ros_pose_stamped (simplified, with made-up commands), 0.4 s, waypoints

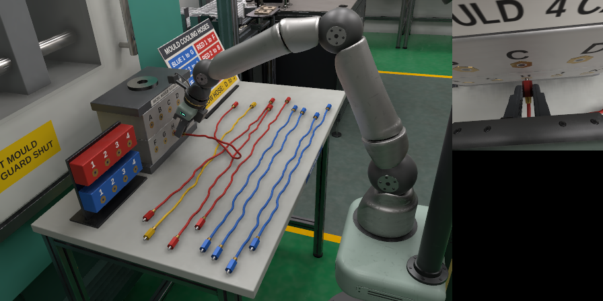R 644 -3 70, 49 -1 -87, -2 -100 0, 16. Base. Camera 47 943 664, 37 -77 -52, -92 -39 -8
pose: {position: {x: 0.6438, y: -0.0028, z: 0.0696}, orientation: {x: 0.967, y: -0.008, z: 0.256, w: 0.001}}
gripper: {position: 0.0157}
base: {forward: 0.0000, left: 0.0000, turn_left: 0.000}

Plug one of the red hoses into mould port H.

pose: {position: {x: 0.6579, y: -0.0027, z: 0.0686}, orientation: {x: 0.966, y: -0.008, z: 0.260, w: 0.001}}
gripper: {position: 0.0000}
